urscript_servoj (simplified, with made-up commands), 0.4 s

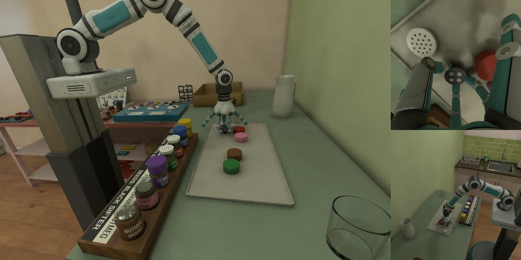R joints -14 60 88 0 32 99, 620 139 24, 0 0 -100, 9 -100 0, 41, tips 0 -28 146, 109 -36 133, 16 23 145, -17 24 146, -109 -35 133. Torso joints 871. Base. Camera 646 -690 390, -19 90 -40, 98 17 -9
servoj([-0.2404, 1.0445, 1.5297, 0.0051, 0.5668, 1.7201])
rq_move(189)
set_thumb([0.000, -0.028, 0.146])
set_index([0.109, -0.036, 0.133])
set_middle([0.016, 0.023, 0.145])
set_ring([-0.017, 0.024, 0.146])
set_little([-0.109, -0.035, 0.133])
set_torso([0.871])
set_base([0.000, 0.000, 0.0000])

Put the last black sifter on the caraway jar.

servoj([-0.2352, 0.9679, 1.5758, 0.0050, 0.5969, 1.7152])
rq_move(213)
set_thumb([0.000, -0.009, 0.137])
set_index([0.099, -0.032, 0.139])
set_middle([0.007, 0.010, 0.138])
set_ring([-0.007, 0.009, 0.138])
set_little([-0.100, -0.032, 0.139])
